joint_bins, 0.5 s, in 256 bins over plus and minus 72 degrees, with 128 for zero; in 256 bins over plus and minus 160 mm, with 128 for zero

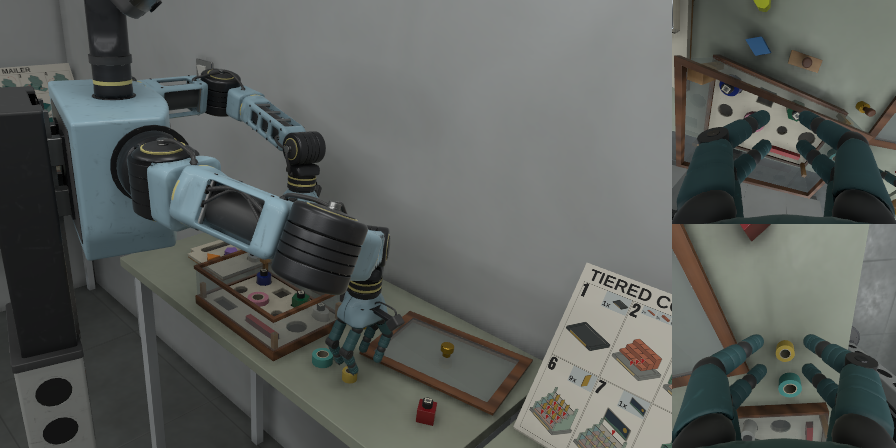R joints 91 72 -117 120 -103 68 40, 378 -290 60, 0 0 -100, -98 -20 0, 41, tips 19 -29 131, 19 28 131, -19 29 131, -19 -28 131. L joints 91 22 -102 103 -87 76 27, 399 14 134, -7 -5 -100, 61 -79 0, 29, tips 18 23 131, 19 -22 131, -19 -22 131, -19 22 131. Torso joints 747. Base. Camera -111 -1037 704, 46 80 -40, 88 -48 4

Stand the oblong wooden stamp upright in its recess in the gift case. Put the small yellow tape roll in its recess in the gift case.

128 128 128 128 128 129 128 93 128 128 128 128 128 128 128 128 128 128 128 128 124 119 125 99 124 125 61 66 128 128 128 128 128 128 128 128 128 128 128 128 127 128 128 128
